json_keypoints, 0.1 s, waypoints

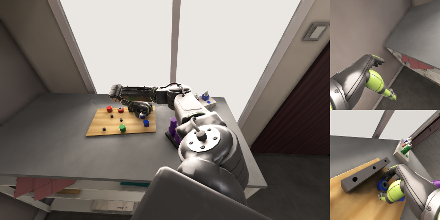R 448 -527 29, 0 -1 -100, -57 -82 0, 40, tips 15 19 124, 24 74 125, 7 74 125, -10 41 66, -21 39 60. L 580 111 231, 0 0 -100, -100 0 0, 96, tips 15 12 123, 21 -106 124, 4 -106 125, -13 -107 122, -28 -104 102. Base. Head -63 41. Camera 62 -77 574, 35 -67 -66, -89 -46 0
{"right": {"points": [447.4, -526.6, 149.1, 465.0, -502.6, 29.0, 430.7, -552.0, 29.2], "thumb": [14.6, 19.0, 124.3], "index": [23.7, 74.1, 125.1], "middle": [6.6, 74.3, 125.0], "ring": [-9.6, 40.5, 65.8], "little": [-21.4, 39.2, 59.6]}, "left": {"points": [580.1, 110.6, 351.4, 521.9, 110.8, 231.5, 637.9, 110.9, 231.3], "thumb": [15.0, 12.0, 123.1], "index": [21.1, -105.6, 124.2], "middle": [4.0, -106.2, 125.3], "ring": [-12.6, -106.9, 121.5], "little": [-28.2, -104.4, 102.2]}, "base": [0.0, 0.0, 0.000], "head": [-1.091, 0.720]}

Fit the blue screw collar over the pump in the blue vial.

{"right": {"points": [447.7, -526.4, 149.2, 462.5, -506.5, 29.0, 433.2, -548.3, 29.3], "thumb": [14.6, 22.9, 124.3], "index": [23.7, 69.0, 125.1], "middle": [6.5, 69.3, 124.9], "ring": [-9.6, 40.6, 65.7], "little": [-20.9, 39.4, 58.7]}, "left": {"points": [579.7, 110.5, 351.6, 521.5, 110.5, 231.6, 637.5, 110.6, 231.5]}, "head": [-1.090, 0.719]}
